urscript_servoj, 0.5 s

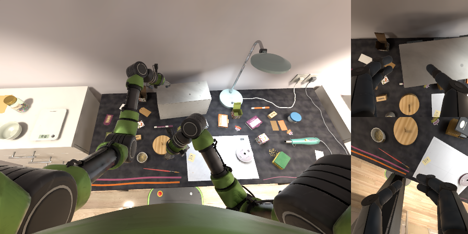R joints -32 -10 127 43 -110 108, 293 -4 296, 0 0 -100, 54 -84 0, 29, tips 0 -23 145, 12 23 147, -12 22 147. L joints -5 24 78 40 -81 83, 699 96 282, 40 -3 -91, -8 -100 0, 71, tips 0 45 145, 12 -44 147, -12 -44 147. Torso joints 782. Base. Head 0 62. Camera 101 2 1019, 47 0 -88, 0 -100 0
servoj([-0.5649, -0.1788, 2.2234, 0.7544, -1.9275, 1.8875]) # right
rq_move(197) # right
set_thumb([0.000, -0.023, 0.145]) # right
set_index([0.012, 0.023, 0.147]) # right
set_middle([-0.012, 0.022, 0.147]) # right
servoj([-0.0902, 0.4274, 1.3683, 0.7037, -1.4142, 1.4508]) # left
rq_move(111) # left
set_thumb([0.000, 0.045, 0.145]) # left
set_index([0.012, -0.044, 0.147]) # left
set_middle([-0.012, -0.044, 0.147]) # left
set_torso([0.782])
set_base([0.000, 0.000, 0.0000])
set_head([-0.0005, 1.0806])

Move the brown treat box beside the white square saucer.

servoj([-0.5619, -0.1919, 2.2375, 0.7550, -1.9272, 1.8832]) # right
rq_move(196) # right
set_thumb([0.000, -0.024, 0.145]) # right
set_middle([-0.012, 0.023, 0.147]) # right
servoj([-0.0974, 0.4189, 1.3877, 0.6976, -1.4166, 1.4607]) # left
rq_move(110) # left
set_base([0.057, 0.076, 0.1086])
